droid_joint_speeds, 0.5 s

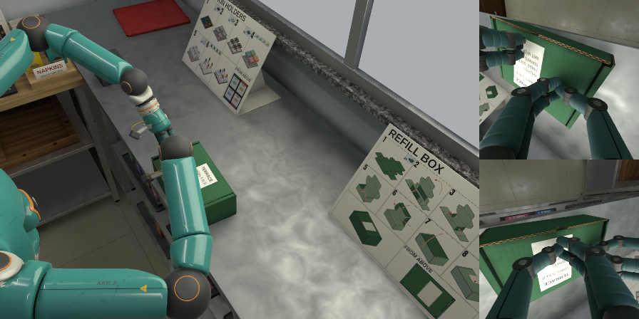R joints 90 52 -49 107 85 -79 -15, 509 -25 107, 10 44 -89, 5 90 44, 0, tips 0 -2 144, 12 4 147, -12 5 146. L joints 120 66 -95 103 108 -44 -23, 551 65 101, 16 -48 -86, -14 85 -50, 0, tips 0 3 143, 12 -5 146, -12 -4 146. Torso joints 389. Base. Camera 261 -739 948, 37 59 -72, 84 -54 0

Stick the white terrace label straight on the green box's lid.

[-0.17, 0.58, 0.33, 0.36, 0.26, -0.01, -0.15, 0.89, 0.000, -0.032, 0.005, 0.000, 0.027, 0.003, 0.000, 0.023, 0.001, 0.07, 0.50, 0.21, 0.17, 0.29, -0.37, -0.91, 0.90, 0.000, 0.036, 0.005, 0.000, -0.023, 0.002, 0.000, -0.024, 0.003, 0.003, 0.000, 0.000, 0.000]
